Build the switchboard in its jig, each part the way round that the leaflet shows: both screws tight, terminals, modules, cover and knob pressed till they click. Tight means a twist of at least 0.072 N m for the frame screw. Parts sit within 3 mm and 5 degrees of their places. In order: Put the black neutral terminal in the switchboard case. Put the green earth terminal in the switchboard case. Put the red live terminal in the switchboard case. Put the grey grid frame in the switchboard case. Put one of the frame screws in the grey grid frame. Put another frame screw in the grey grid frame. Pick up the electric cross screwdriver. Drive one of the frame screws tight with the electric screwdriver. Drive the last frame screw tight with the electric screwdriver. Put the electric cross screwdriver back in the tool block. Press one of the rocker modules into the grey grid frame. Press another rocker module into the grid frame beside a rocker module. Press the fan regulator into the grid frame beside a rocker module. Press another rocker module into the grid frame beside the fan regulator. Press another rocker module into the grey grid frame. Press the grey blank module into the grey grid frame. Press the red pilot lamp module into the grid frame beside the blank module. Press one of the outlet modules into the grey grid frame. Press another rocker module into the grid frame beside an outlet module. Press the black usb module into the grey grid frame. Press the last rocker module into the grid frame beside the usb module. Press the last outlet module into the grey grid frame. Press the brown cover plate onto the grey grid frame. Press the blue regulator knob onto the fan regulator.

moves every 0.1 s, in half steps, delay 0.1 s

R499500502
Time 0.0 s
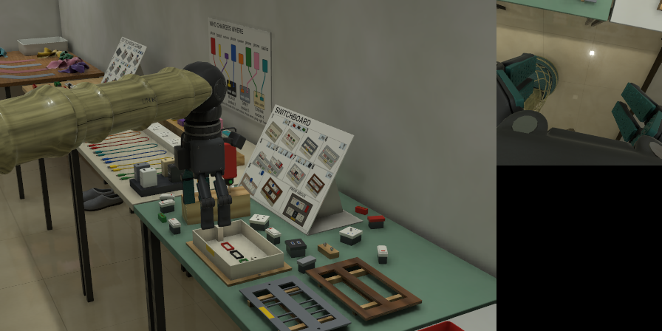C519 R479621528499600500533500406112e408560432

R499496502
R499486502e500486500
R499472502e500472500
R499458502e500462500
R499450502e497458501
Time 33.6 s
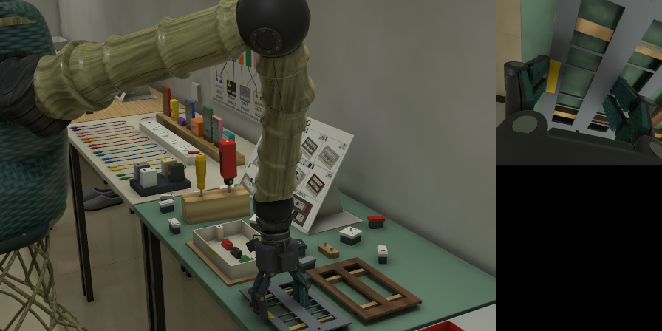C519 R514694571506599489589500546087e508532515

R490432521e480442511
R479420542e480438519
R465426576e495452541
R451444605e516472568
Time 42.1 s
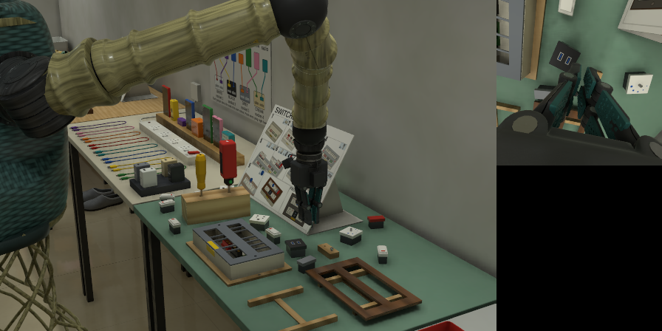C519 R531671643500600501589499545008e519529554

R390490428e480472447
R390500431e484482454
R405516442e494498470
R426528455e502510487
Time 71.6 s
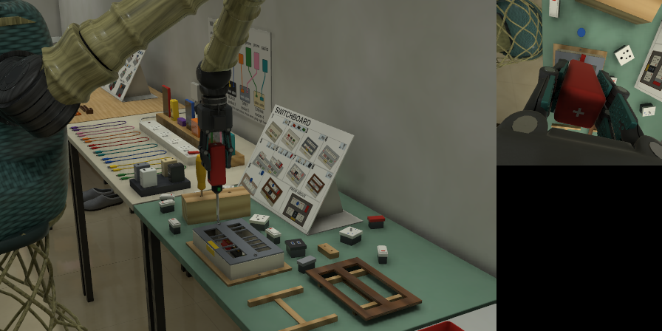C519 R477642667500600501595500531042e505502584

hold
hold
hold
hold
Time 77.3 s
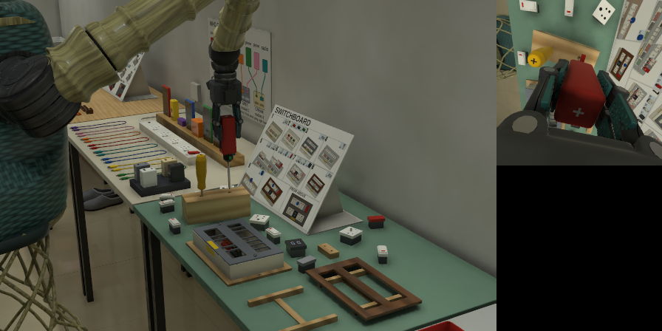C519 R483636714500600500595500532042e501510616

R499504499
R500508500501502501500
R499508501
R499510499
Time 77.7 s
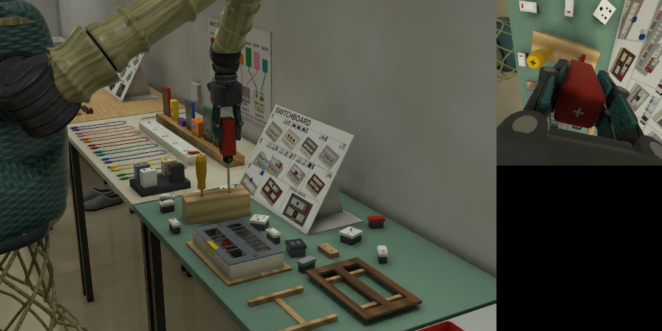C519 R483638714499600500595501530042e501512616

R499508499
R500508500
R500508500
hold
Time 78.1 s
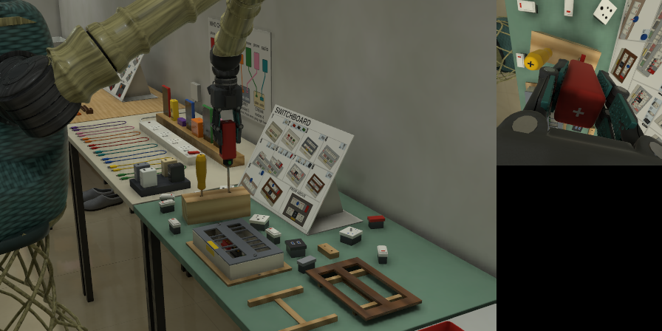C519 R484640713499600501595501530042e501512617

R497500500
hold
hold
R499514499
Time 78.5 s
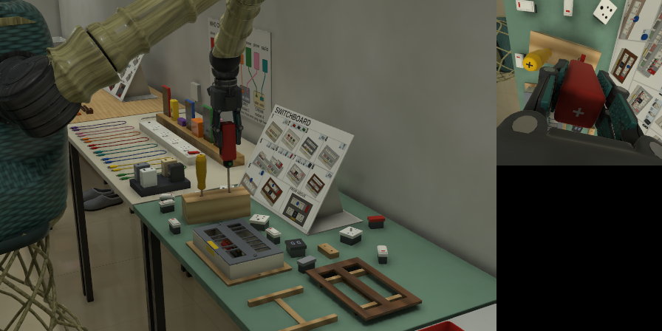C519 R483640714500600501595500530042e501512618

R499530499e507522510
R497542500e510528513
R499542501e510530516
R497538500
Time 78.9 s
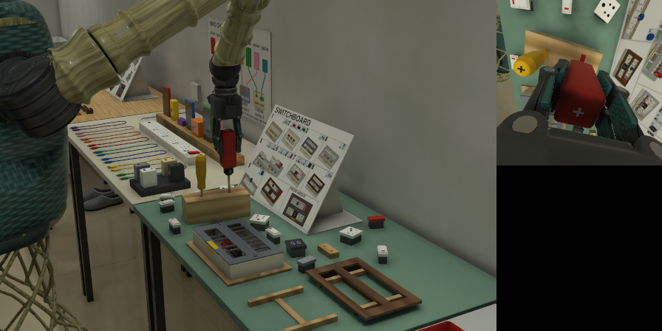C519 R484649714500600500595500530042e502517621

R499530499
R497518500
R497512500
hold
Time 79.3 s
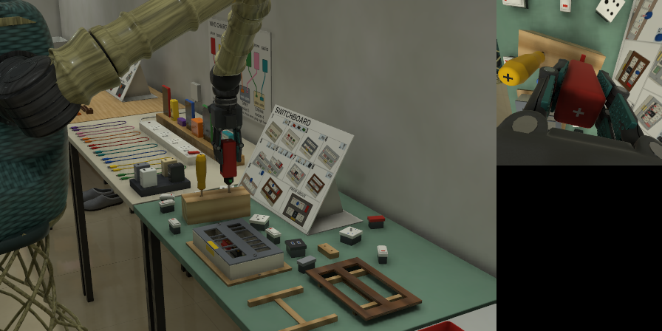C519 R483654713500600501595500530042e502519623

hold
hold
R499500499499500501520
hold
hold
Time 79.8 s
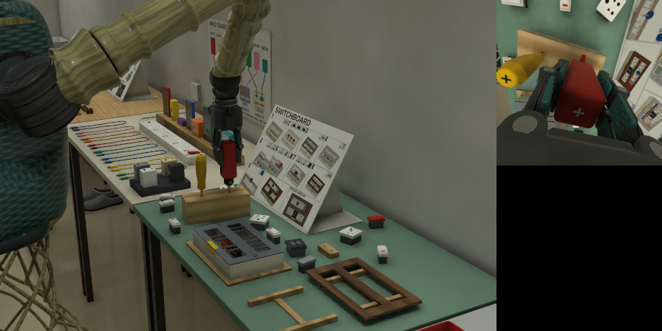C519 R483654713500600500595500530058e502520624

hold
hold
hold
R499488501
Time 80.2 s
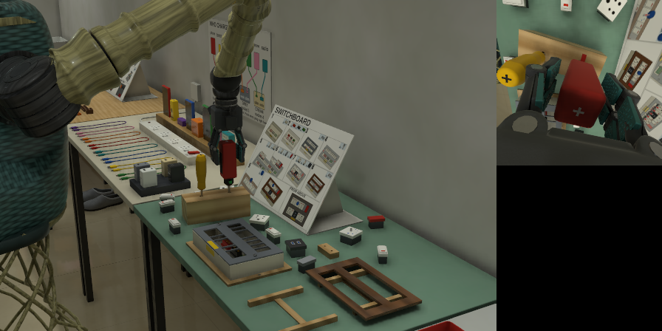C519 R483654713499600500595501530062e502520623

R499468501
R500440500e498470472
R500412500e497460462
R493406507e489456469
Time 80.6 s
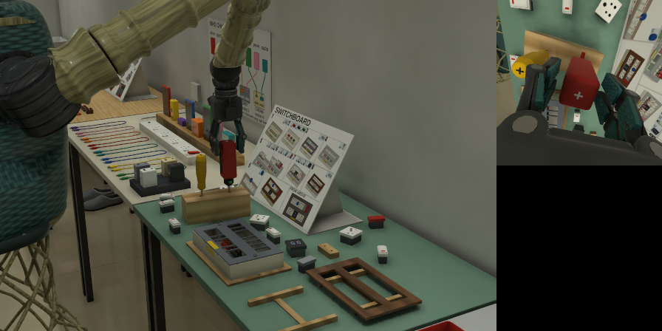C519 R483642713499600500595501530062e502514618

R483420519500502500500e482464490
R464452543500516500496e470476526
R443484571500536500500e453484570
R433522586499558501500e438496603
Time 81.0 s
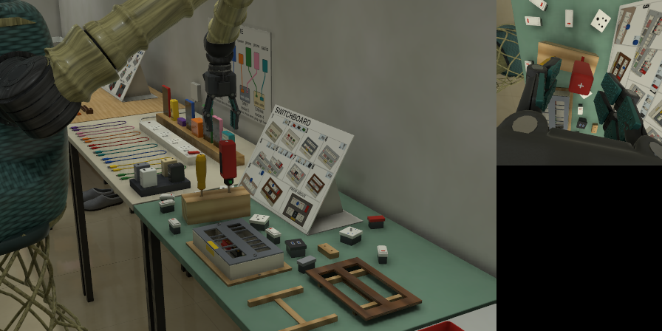C519 R476631722499600501598500517058e495508623

R433558586499574501500e430510617
R438586565499584499500e428520613
R441604531500588497500
R449614505501588499500
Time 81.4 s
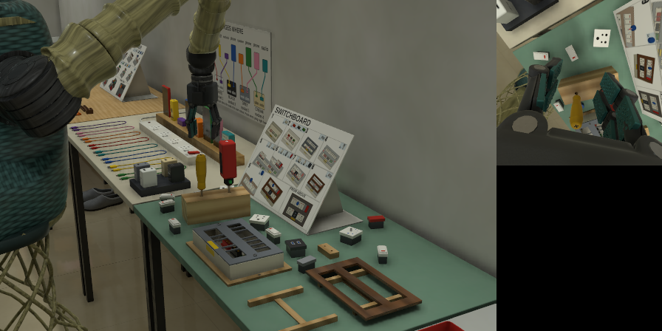C519 R463647736500600499591500458058e479511648

R459624492503588500500e435530582
R473622490500578500500e446542574
R487614493500562500500e455548566
R496590496500540500500e471544548
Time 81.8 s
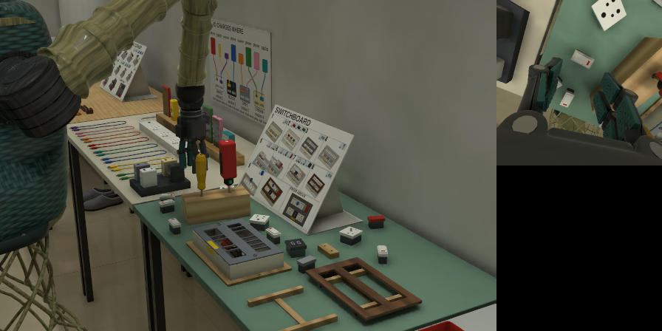C519 R456673735500600499553499416058e467519664

R497562497501518499500e487536529
R499536496501506499500e495522515
R500514497e497508506
Re499502501
